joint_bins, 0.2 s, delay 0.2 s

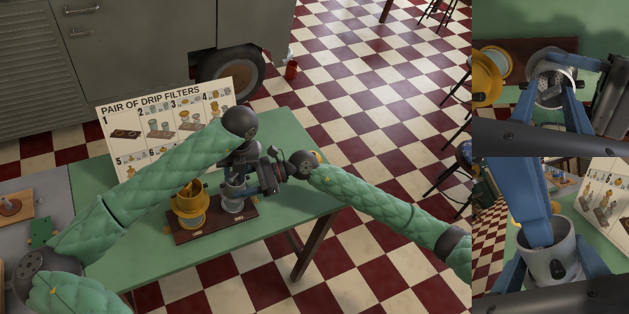R joints 42 25 -53 104 -87 45 -43, 713 156 121, 3 97 -26, 100 -3 0, 60. L joints 70 43 -68 113 -101 103 61, 714 157 167, 0 1 -100, -9 -100 -1, 33. Torso joints 680. Base. Camera 178 324 945, 60 -19 -78, -23 -97 5

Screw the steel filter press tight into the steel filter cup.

128 128 128 128 128 128 128 106 124 127 134 128 125 132 212 76 128 128 128 128
